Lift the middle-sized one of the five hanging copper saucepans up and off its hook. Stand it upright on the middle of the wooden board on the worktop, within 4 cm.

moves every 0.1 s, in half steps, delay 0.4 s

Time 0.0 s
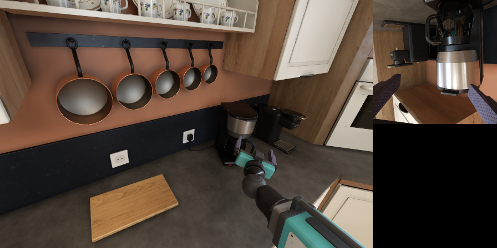C528 R583605407536507593409479537128e566597318

hold
R494494502500500508500
R488484506501502522500
R478474511501504540500
R468464515502506554500
R461454517500508566500
R455448521496506574500
R451444522495506580500
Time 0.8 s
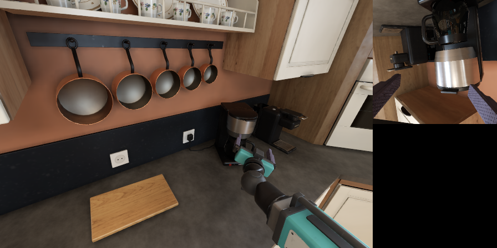C528 R581602408536512593414465538128e564591320

R447444524495504582500
R443442524493502582500
R441442522489500582500
R439438522487498580500
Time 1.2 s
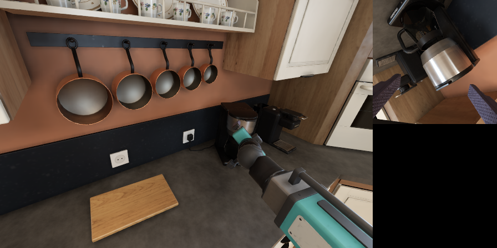C528 R571591412529532590445428543128e560572326

R439438522484496579500
R439436522484492577500
R437436522482490577500
R437434520480488577500
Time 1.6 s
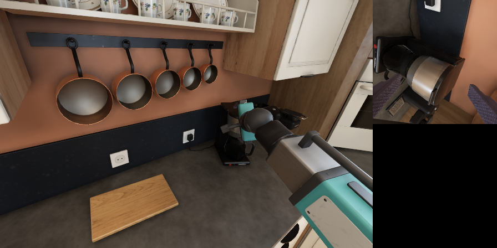C528 R559579417506550587495413550128e563551333

R435430520478486577500
R435428520478484575500
R435426518478482575500
R437426518476478573500
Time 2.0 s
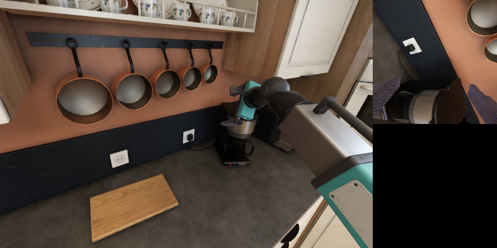C528 R546565421471554579537430561128e571536343

R444432516478478567500
R452440516480480559500
R462452511485484546500
R472464507489486534500
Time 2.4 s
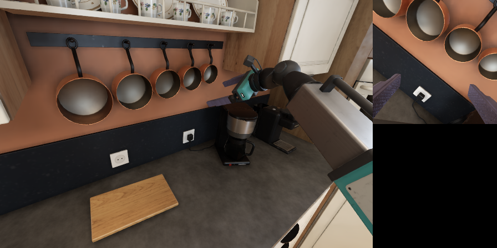C528 R532549425436542565556468576128e580529357

R486480502495492520500
R496492502498496508500
hold
R500500500500500500500
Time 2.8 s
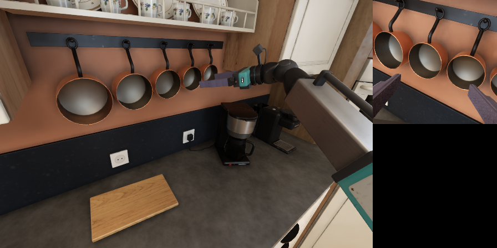C528 R524539427418523552552497585128e584530368

hold
R496500502500500500460
R478496507504502502460
R460490515506504506460
R443486522508504508460
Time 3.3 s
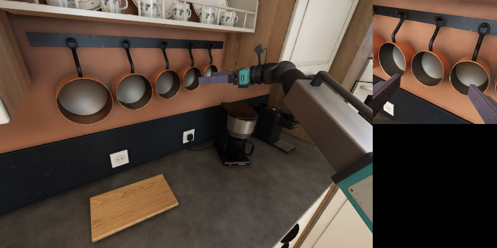C528 R523538428416521550551500586128e585531369

R431484526510504510460
R421482531510504510460
R413482535510506510460
R411484539510506510500
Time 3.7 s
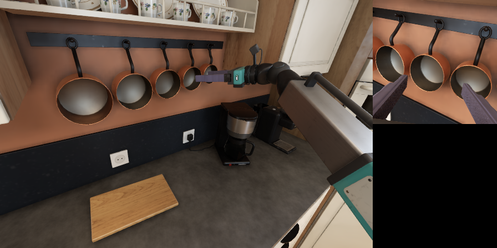C528 R516536430416516552553499585088e578532370

R413486543508506508500
R415488545506506506500
R417492545504504506500
R427496542504504504500
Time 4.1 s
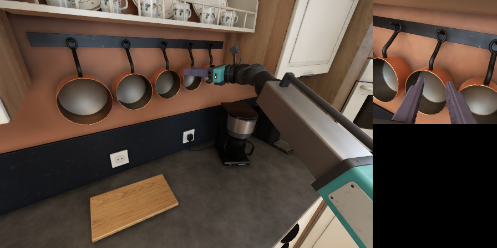C528 R498532437417506556556496583040e562535375

R439500540
R451504532502502502500
R463506525
R477508517
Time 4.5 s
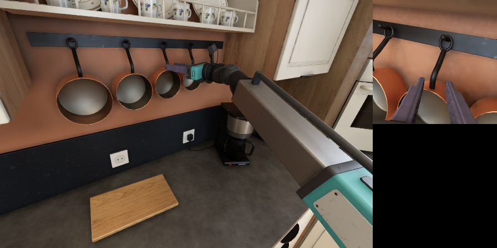C528 R481531447419501559559495581040e545536383

R488506510
R496504504
hold
R500500500500500500460
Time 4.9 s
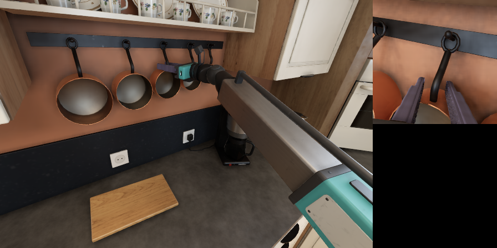C528 R473532452420500559559495580040e537538388

hold
hold
hold
hold
hold
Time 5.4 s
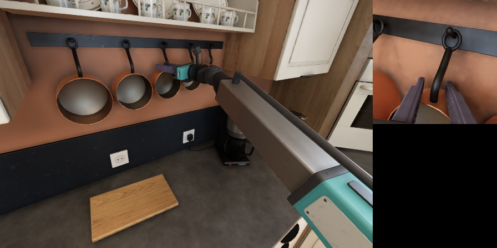C528 R472532453420500560559495580040e537538389

hold
hold
R498496504
R498488504
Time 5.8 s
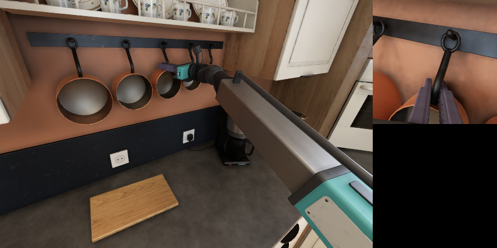C528 R472532452420500560560495580013e537538388

R498482502
R500478500
hold
R502490500
R502492500
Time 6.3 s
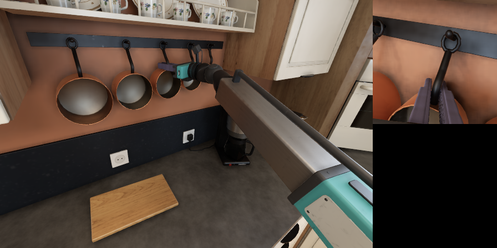C528 R472531453420501560560495580013e537536388

hold
hold
R500496498
hold
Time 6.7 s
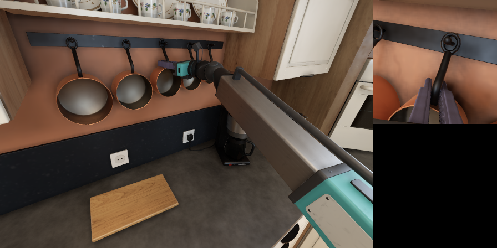C528 R472529453420500560559495580013e537535389

R500496496
hold
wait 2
R510496492
R517496481
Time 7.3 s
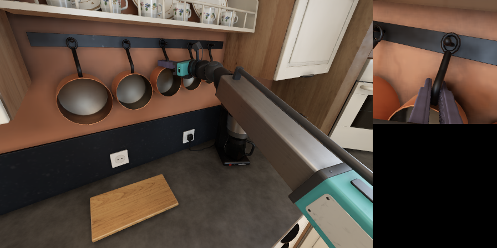C528 R472529453420500559559495580013e537535388

R527494467
R535494453
R542498437
R544504425496498502500
R533518417486494502500
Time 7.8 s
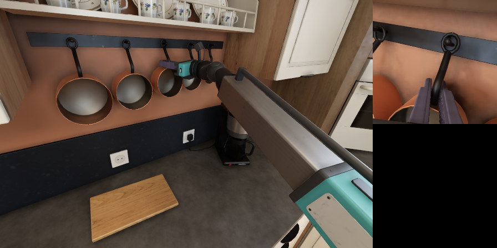C528 R475528449420500560559495580013e540535385

R519534417474492501500
R504546426466492501500
R494550436464494499500
R486550446464494499500
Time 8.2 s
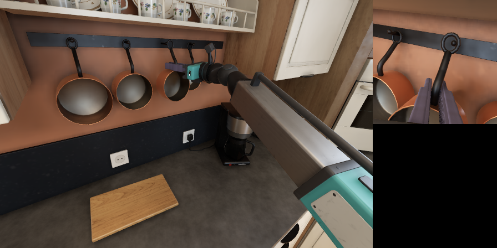C528 R483530435419502558558499581013e548535371

R484550452464496499500
R483552457462498497500
R483552459462500495500
R483552461464502495500
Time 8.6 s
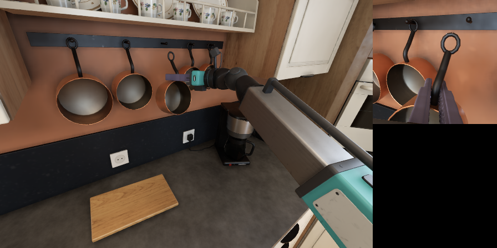C528 R483541421416517552555520581013e550536362

R483552463464504495500
R481554465462506495500
R481554467464506493500
R481556469464508493500
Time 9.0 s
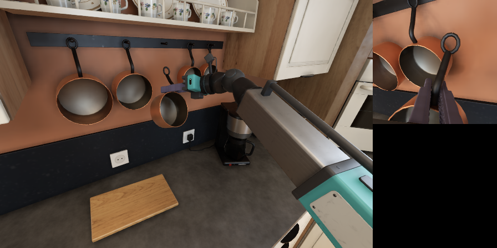C528 R479552412417532545555540573013e546537358

R481556471464510493500
R479556471464512491500
R481558471466512489500
R481558471466514489500
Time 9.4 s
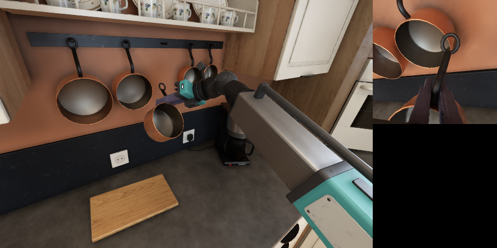C528 R475565405421547539561555558013e540539356

R481560473466514489500
R479560475466516489500
R479562475468518489500
R479564477470520487500
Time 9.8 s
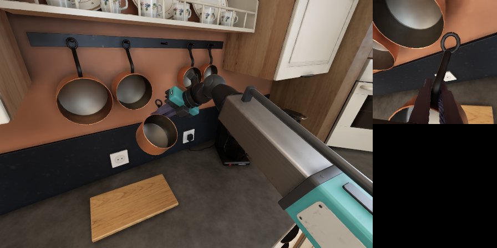C528 R471578399428561532569562537013e532541355

R479568475470520487500
R479568477472520485500
R479572479472522485500
R479578481474522485500
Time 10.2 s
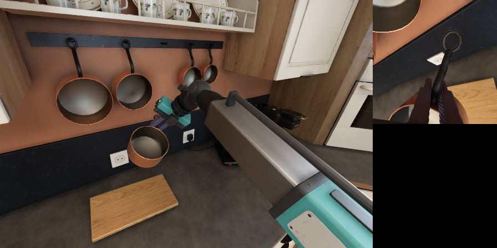C528 R466592394438574526578561513013e522546355

R477582483476524485500
R478590485477524483500
R476596485477524483500
R480600489482522485500
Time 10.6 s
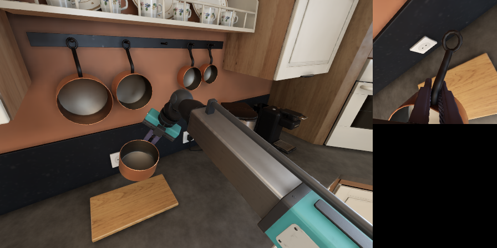C528 R461608390451585520585552489013e510553355

R482600493486518488500
R486594496490512492500
R488588498492508494500
R492574500494506496500
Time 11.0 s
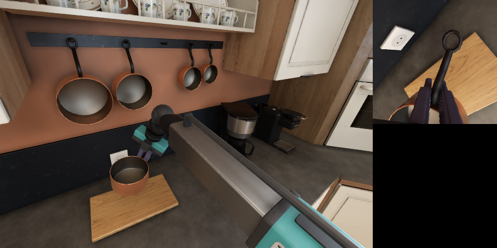C528 R456629387465593515587538467013e496566357

R496558500
R500540500
R502526500
R500510500
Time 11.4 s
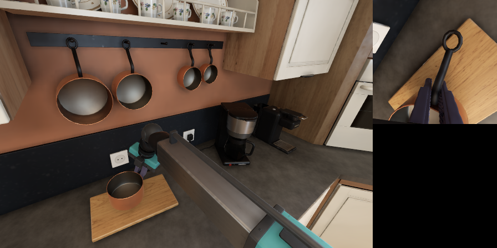C528 R453649387472595513586531459013e489582358

hold
R502496498496500502500
hold
hold
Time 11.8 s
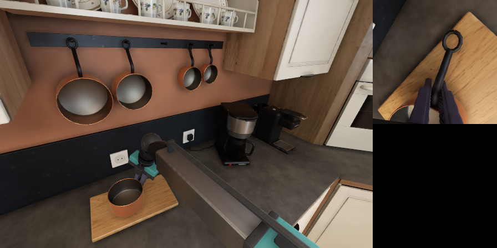C528 R453656388472595513586531459013e489588359

R502496498
R504500496
R508504496496500502500
R508506496
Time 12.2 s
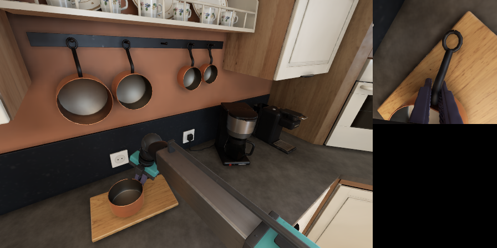C528 R453656387471595512586531459013e489588359

R506506496
R504506496498500500500
R502506498
R500506500
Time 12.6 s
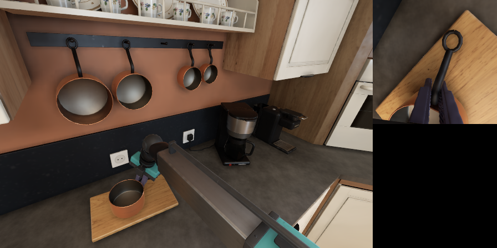C528 R455657387471595512585531458013e490590359

R500508500
R500496500
hold
hold
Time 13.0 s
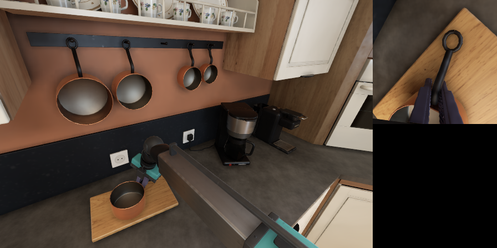C528 R455659386471595511586531458013e490591359

hold
hold
hold
R500500500500500500532
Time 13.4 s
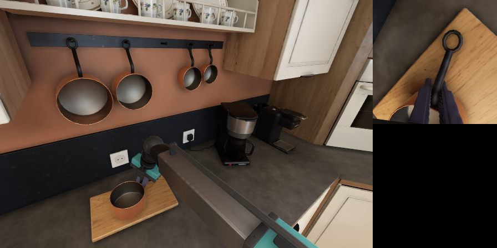C528 R455659387471595511586531458013e490591359

hold
hold
hold
hold
hold
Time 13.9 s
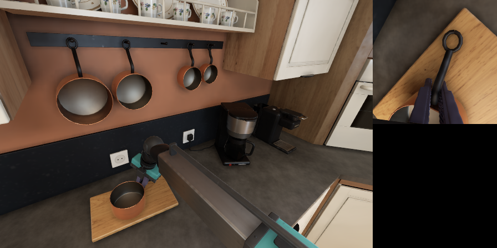C528 R455659387471595511586531458013e490591359

R502496500
R506486502
R510472502
R514456500
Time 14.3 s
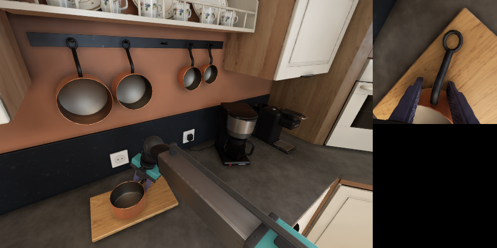C528 R455659387471595511586531458045e490591359

R516440497
R518426495
R518416495
R516412495
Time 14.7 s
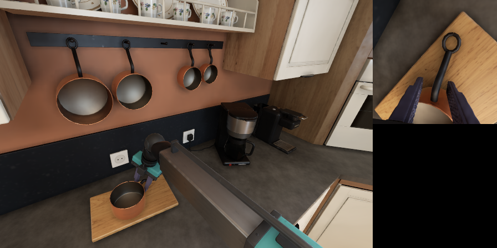C528 R457653387471595511585531458045e492586359

R514414496
R510422498
R506432500
R502448500
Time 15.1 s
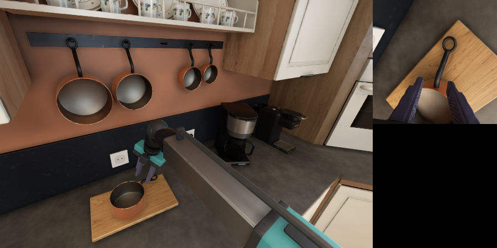C528 R460636386471595511586531458045e495571358

R500464500
hold
hold
R500500500
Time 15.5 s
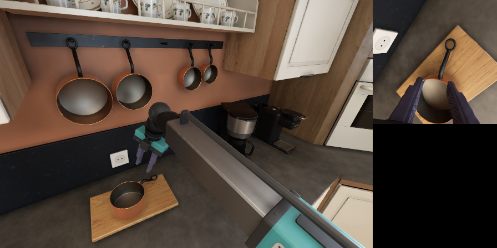C528 R462622385471595511586531458045e497559358

hold
hold
hold
hold
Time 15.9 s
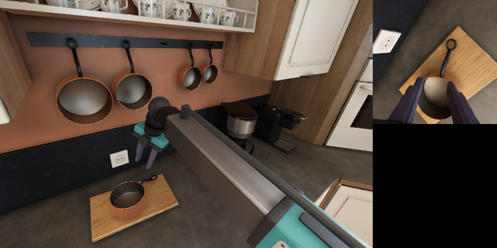C528 R462620385471595511586531458045e497557358

hold
hold
hold
hold
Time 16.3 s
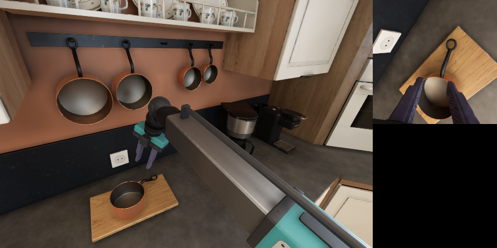C528 R462620385471595511586531458045e497557358

hold
hold
hold
hold
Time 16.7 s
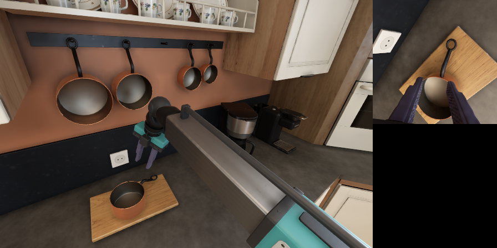C528 R462620385471595511586531458045e497557358

done
